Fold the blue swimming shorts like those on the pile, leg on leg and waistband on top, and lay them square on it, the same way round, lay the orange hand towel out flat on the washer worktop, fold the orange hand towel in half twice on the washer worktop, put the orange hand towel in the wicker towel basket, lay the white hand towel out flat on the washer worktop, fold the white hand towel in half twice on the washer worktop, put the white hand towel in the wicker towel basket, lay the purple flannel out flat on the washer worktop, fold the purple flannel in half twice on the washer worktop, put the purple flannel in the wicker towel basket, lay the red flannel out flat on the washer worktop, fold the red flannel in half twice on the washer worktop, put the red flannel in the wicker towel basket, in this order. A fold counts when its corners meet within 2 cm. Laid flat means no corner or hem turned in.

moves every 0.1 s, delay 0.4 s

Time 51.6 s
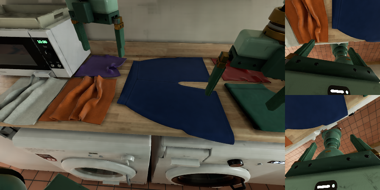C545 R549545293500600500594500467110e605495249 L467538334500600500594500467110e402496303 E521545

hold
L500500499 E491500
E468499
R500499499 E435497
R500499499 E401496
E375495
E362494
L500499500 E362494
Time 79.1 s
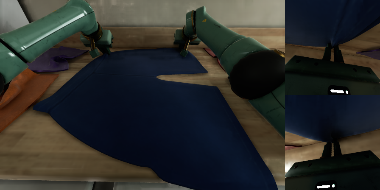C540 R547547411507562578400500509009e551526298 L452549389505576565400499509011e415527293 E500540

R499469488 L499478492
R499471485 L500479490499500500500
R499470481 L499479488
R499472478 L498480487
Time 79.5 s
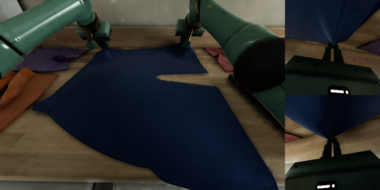C540 R547534408507563578400500509008e553519296 L452540387506576564400500509011e416522292 E500540

R499475477 L498482487
R498476477 L498483486
R498477475 L498484484
R497478473 L498484483
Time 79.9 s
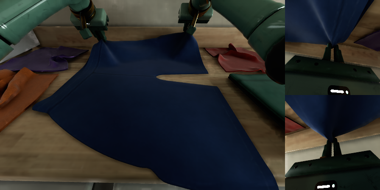C540 R546522400507563578400500509008e566515295 L452532382506577564400501509011e414518291 E500540

R497479472 L499486482
R497480471 L498487482500500500500
R497482470 L498487482
R498484469500500501500 L498489482
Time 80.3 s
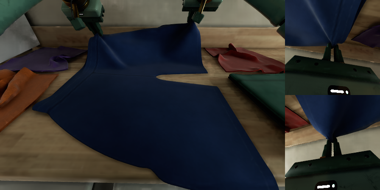C540 R545513390507563578400500509008e575510292 L451525376506577564400501509011e410515289 E500540

R498486469 L498491481
R497489469 L498492481
R496490468 L498493481
R497490468 L497494481e488494491
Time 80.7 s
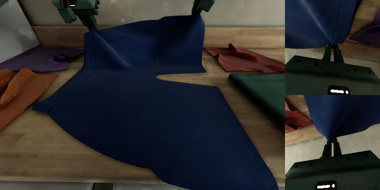C540 R544505377507562578400500509008e583505287 L451520369506577564400501509011e406513286 E500540

R498490468 L498493480e489493491
R497491467 L498494480e489494491
R497492466 L498495480
R497493466 L498495480
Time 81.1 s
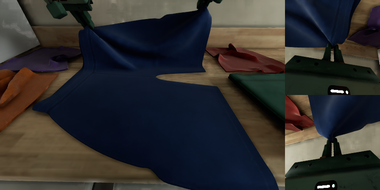C540 R543501364506562578400500508008e589501282 L450517361506577564400501509011e401510282 E500540

R496494466 L498495480
R497495469 L498496481
R498497474 L498498484
R498498480 L499499488
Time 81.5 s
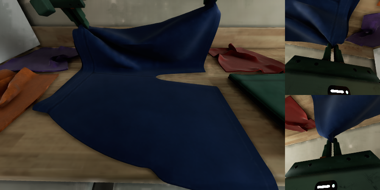C540 R542498350506562578400500508008e594497277 L449515352506577564400501509011e396508279 E500540

R499499485 L499499491
R499499492 L499500495
hold
hold
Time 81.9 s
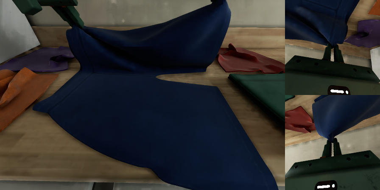C540 R541497339506562578400500508008e597495274 L449514346506577564400501509011e393507276 E500540

hold
hold
hold
L500499499
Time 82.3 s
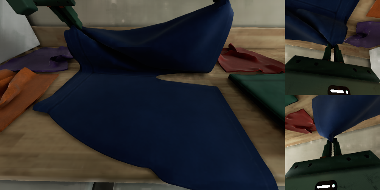C540 R541497337506563578400500509008e598494273 L449514345506577564400501509011e392507275 E500540

L500498498
hold
hold
hold
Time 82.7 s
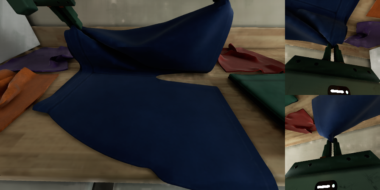C540 R541497337506563578400500509008e598495273 L449514345506577564400501509011e392507275 E500540

hold
hold
hold
hold
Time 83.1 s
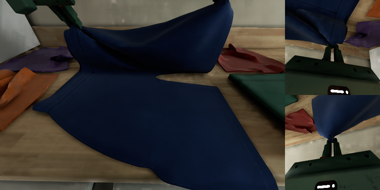C540 R541497337506563578400500509008e598495273 L449514344506577564400501509011e392507275 E500540

hold
hold
hold
hold
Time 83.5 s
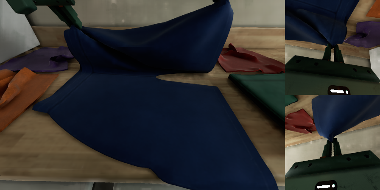C540 R541497337506563578400500509008e598495273 L449514344506577564400501509011e392507275 E500540

hold
hold
hold
hold
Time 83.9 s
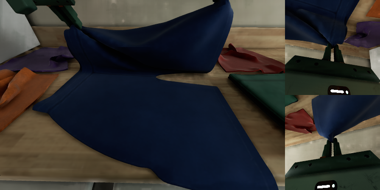C540 R541497337506563578400500509008e598495273 L449514344506577564400501509011e392507275 E500540

hold
hold
hold
hold
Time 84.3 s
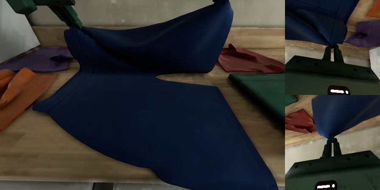C540 R541497337506563578400500509008e598495273 L449514344506577564400501509011e392507275 E500540

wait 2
L500500499
R500500499
Re501500501 L500500499e499497498
Re501498501 Le499496497
Re502496499 L500499499e499495497
R500501499e502496498 Le499496497
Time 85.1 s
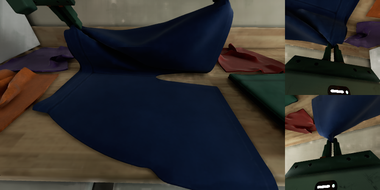C540 R541497337506563578400500509008e598495273 L449514344506577564400501509011e392507275 E500540

Re502495498 L500501500e499495497
Re502494498 Le498494496
Re503492497 Le498492495
Re503492496 Le498492495
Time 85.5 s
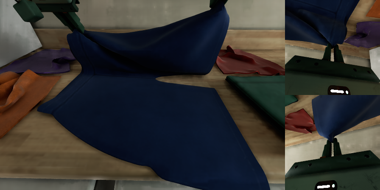C540 R541501340506563578400500509008e598497275 L449518347506577564400501509011e392509276 E500540

Re502492496 Le499492495
Re502493497 Le499493496
R500499499e502492497 Le499492495
Re502491496 L500499498e499490494
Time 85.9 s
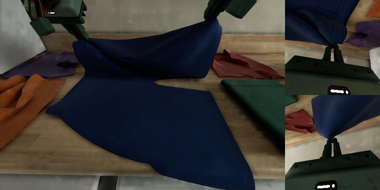C540 R541509344506563578400500509008e599501278 L449525351506577564400501509011e391513278 E500540

Re502491496 Le499490494
R501501500e502492496 Le500491495
Re502491496 Le500491495
Re501491496 Le500491495
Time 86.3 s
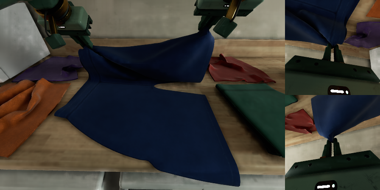C540 R541516348506563578400500508008e600505281 L449533355506577564400501509011e391517280 E500540

Re501491496 Le500491495
Re501492497 Le500491495
Re500492497 Le501491495
R500499498e500490496 Le501489494
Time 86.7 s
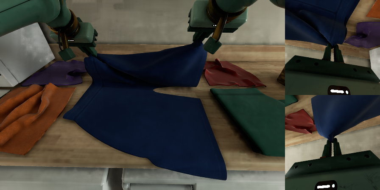C540 R541525353506563578400500509008e601510283 L448542360506577563400501509011e391521283 E500540

Re500489495 L500498499e501488494
Re500489495 Le501488494
Re500489496 Le501488494
Re500490496 Le501489495
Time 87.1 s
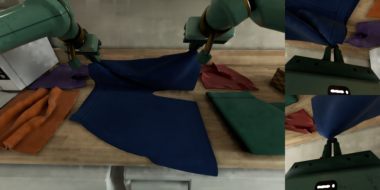C540 R541533357506563577400500509008e601515286 L448550364506577563400501509011e391525285 E500540

R500499499e500492497 Le501492496
Re500494498 L500499499e501493497
Re499494498 L500498499e501494497
R500498499 Le501495498
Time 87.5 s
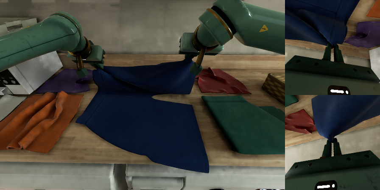C540 R541543361506563577400499509008e601520289 L448560369506577564400501509011e391530287 E500540

Re500496499 Le501495498
L500499499
hold
hold
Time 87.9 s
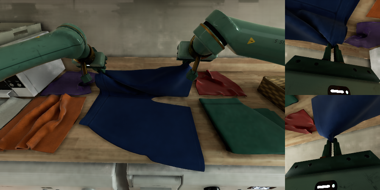C540 R540548364506563577400499508008e601523290 L448565371506577564400501509011e392533288 E500540

hold
hold
hold
hold
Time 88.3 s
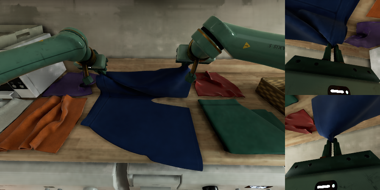C540 R540550364506563577400499508008e601524291 L448567372506577563400501509011e392534289 E500540

hold
hold
hold
hold
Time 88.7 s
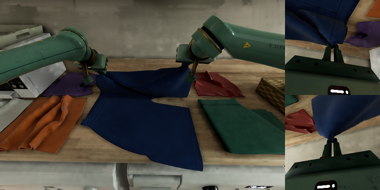C540 R540550364506563577400499508008e601524291 L448566372506577564400501509011e392534289 E500540

hold
hold
hold
hold
